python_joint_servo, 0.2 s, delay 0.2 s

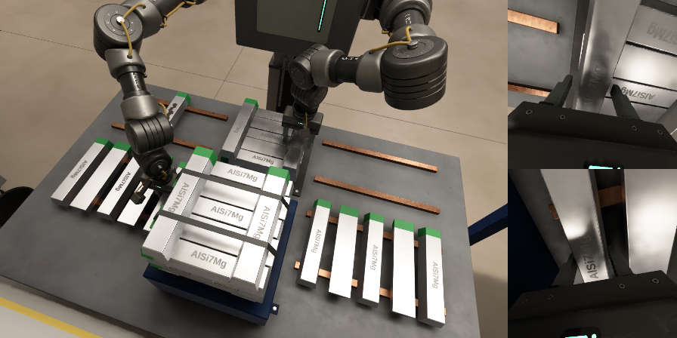R joints 91 17 -124 69 -59 13 -34, 614 -223 21, 0 0 -100, -1 -100 0, 54. L joints 99 6 -116 133 -65 -10 33, 332 96 84, 0 0 -100, -1 -100 0, 70. Torso joints 789. Base. Camera 936 121 788, -54 -15 -83, -29 96 2
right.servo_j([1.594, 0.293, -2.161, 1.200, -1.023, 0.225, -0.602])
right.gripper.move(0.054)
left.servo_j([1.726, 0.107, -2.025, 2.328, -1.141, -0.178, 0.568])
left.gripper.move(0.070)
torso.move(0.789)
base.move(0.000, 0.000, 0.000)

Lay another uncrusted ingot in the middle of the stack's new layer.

right.servo_j([1.646, 0.314, -2.139, 1.260, -1.062, 0.228, -0.579])
right.gripper.move(0.044)
left.servo_j([1.801, 0.122, -1.974, 2.379, -1.147, -0.104, 0.610])
